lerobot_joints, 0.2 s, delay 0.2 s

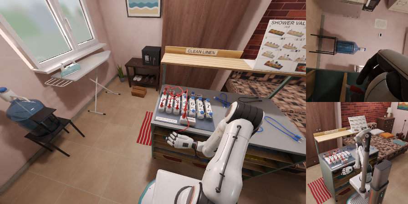R joints 21 56 123 51 98 89, 486 134 726, 68 62 -40, -54 78 29, 10, tips 25 44 155, 25 90 157, 9 61 105, -14 57 94, -30 56 85. Torso joints 470. Base. Head 14 43. Camera 22 175 1541, 71 17 -69, 23 -97 0
{"j1.pos": 21.0, "j2.pos": 56.5, "j3.pos": 123.0, "j4.pos": 51.2, "j5.pos": 98.4, "j6.pos": 89.1, "grip.pos": 8, "thumb_x.pos": 24.5, "thumb_y.pos": 43.8, "thumb_z.pos": 154.6, "index_x.pos": 25.0, "index_y.pos": 89.7, "index_z.pos": 156.9, "middle_x.pos": 9.0, "middle_y.pos": 61.4, "middle_z.pos": 105.0, "ring_x.pos": -13.8, "ring_y.pos": 57.2, "ring_z.pos": 93.7, "little_x.pos": -30.4, "little_y.pos": 55.5, "little_z.pos": 84.8, "t1.pos": 469.7, "forward.pos": 0.0, "left.pos": 0.0, "turn_left.pos": 0.0, "pan.pos": 13.5, "tilt.pos": 43.4}

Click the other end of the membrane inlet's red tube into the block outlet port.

{"j1.pos": 20.7, "j2.pos": 56.6, "j3.pos": 122.8, "j4.pos": 51.4, "j5.pos": 98.4, "j6.pos": 89.2, "grip.pos": 8, "thumb_x.pos": 24.6, "thumb_y.pos": 43.5, "thumb_z.pos": 154.8, "index_x.pos": 25.0, "index_y.pos": 89.8, "index_z.pos": 157.0, "middle_x.pos": 8.8, "middle_y.pos": 61.7, "middle_z.pos": 104.7, "ring_x.pos": -13.8, "ring_y.pos": 57.3, "ring_z.pos": 92.9, "little_x.pos": -30.2, "little_y.pos": 55.7, "little_z.pos": 84.9, "t1.pos": 469.7, "forward.pos": 0.0, "left.pos": -0.2, "turn_left.pos": 0.0, "pan.pos": 13.5, "tilt.pos": 43.4}
